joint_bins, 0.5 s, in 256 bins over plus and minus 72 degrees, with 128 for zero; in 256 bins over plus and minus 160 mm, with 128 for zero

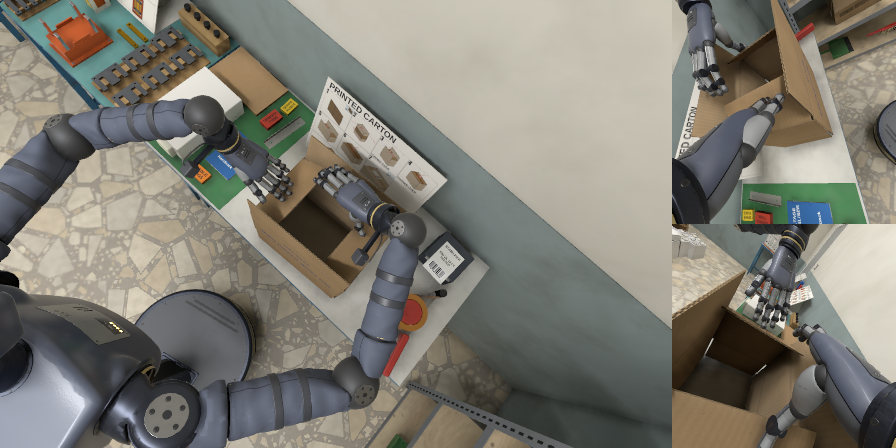R joints 66 54 -47 78 112 -79 -54, 585 -275 1150, 8 24 -97, 29 92 25, 96, tips 15 -37 105, 21 130 107, 4 130 108, -13 131 104, -30 124 85. L joints 78 11 -63 81 82 -86 -17, 534 -50 1131, -2 18 -98, -14 97 18, 29, tips 56 -104 74, 27 -143 97, 3 -152 104, -17 -145 97, -40 -123 85. Torso joints 787. Base. Camera 284 -319 1969, 30 3 -95, 49 -86 13

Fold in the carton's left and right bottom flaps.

128 122 119 130 113 128 134 255 129 129 128 128 128 128 128 128 128 128 128 128 128 128 128 127 126 124 126 125 128 128 75 128 128 128 128 128 128 129 130 129 128 128 128 128 128 128 128 128 128 128
